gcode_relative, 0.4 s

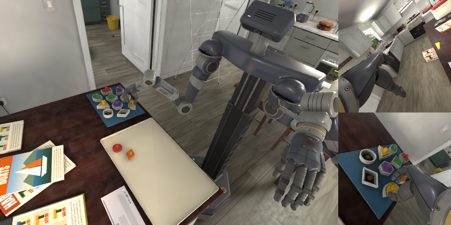R 421 -440 67, 0 0 -100, 37 -93 0, 36, tips 15 21 124, 24 72 125, 6 72 125, -10 41 65, -22 40 59. L 489 381 410, 40 15 -91, -85 -31 -42, 96, tips 15 12 123, 21 -106 124, 4 -106 125, -13 -107 122, -28 -104 102. Base. Camera 880 356 821, -53 -52 -67, -77 63 12

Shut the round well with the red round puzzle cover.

T1 G91 G1 X63.1 Y66.2 Z13.6 A-0.1 B0.1 C16.0 S36.2
T1 M100 (ring) 0.0 -1.0 0.6
